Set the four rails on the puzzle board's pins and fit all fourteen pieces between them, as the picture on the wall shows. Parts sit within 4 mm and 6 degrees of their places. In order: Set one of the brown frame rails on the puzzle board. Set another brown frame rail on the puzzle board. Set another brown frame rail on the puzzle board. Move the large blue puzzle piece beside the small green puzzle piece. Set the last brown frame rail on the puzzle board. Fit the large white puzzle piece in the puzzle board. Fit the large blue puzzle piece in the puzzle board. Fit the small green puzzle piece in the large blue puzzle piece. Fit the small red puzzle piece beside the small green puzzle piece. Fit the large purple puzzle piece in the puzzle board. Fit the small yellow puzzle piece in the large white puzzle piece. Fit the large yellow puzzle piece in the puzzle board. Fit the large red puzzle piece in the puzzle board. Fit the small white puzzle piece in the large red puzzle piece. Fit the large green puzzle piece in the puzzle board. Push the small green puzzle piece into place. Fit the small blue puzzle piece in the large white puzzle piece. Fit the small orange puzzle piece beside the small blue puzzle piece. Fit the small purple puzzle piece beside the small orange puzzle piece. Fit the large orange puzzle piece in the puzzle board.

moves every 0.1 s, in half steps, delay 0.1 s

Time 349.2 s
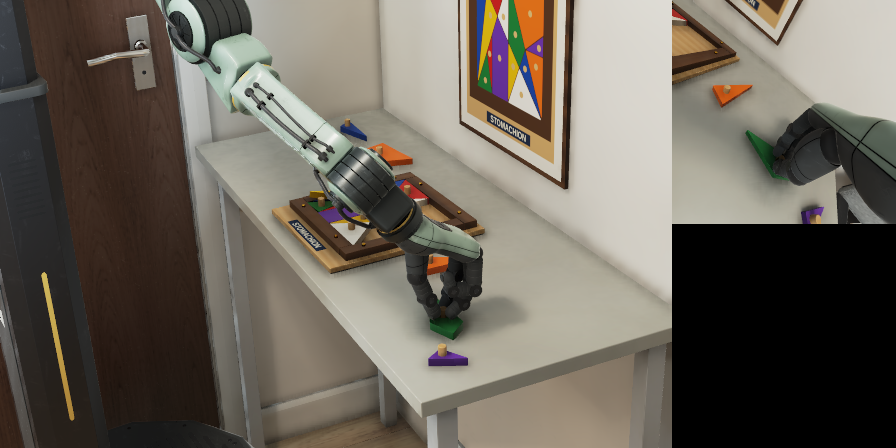C526 R526703598500600500591500541002t520544649i530566650m508565650r486549579e449606637

Rt500505499m500497499r500500496
Rr500500497
Rr500500497
Rr500501497
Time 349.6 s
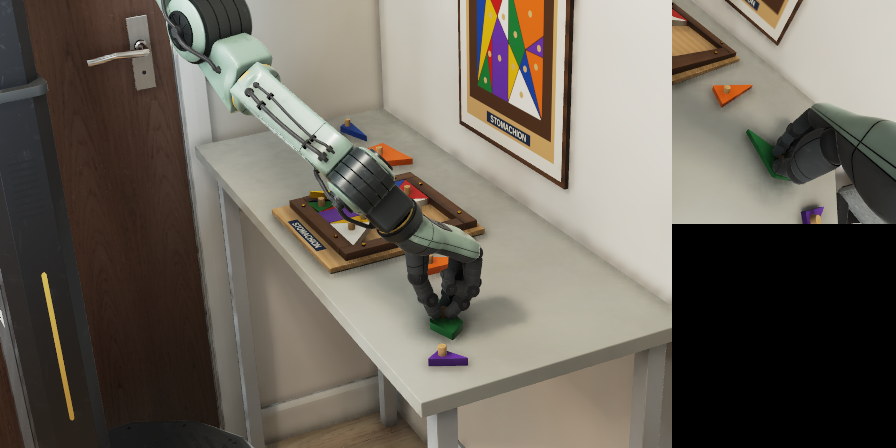C526 R526703598500600500591500541002t520545649i531566650m508565650r486549574e449605637

hold
R500498500
R500482500
R500464502
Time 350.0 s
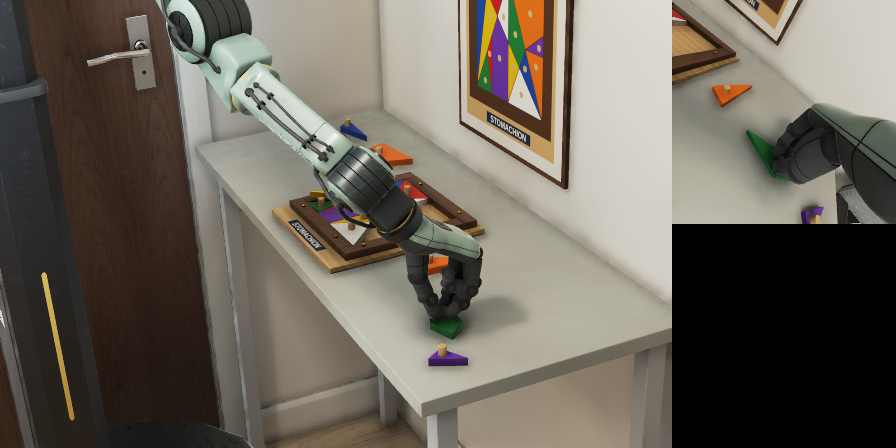C526 R526702598500600500591500541002t520545649i531566650m508565650r486550572e449606637

R498456510500504500500
R496458520500508500500
R496464526500510500500t500506498m500496498r500501498
R494478540500516500500t500507498
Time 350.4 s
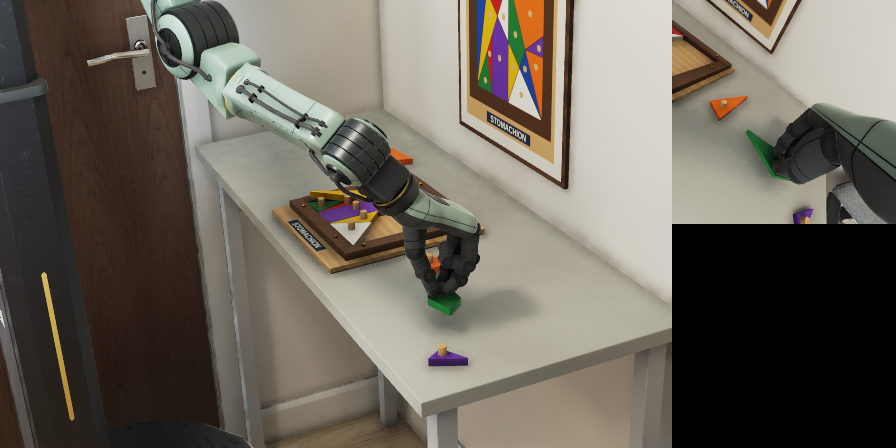C526 R526694600500600500592500538002t520545649i531566650m508565650r486550572e443613644

R490492558502522500500i499497499r500501497
R488500568502526500500r500501498
R488498578500530498500
R486500588500534498500
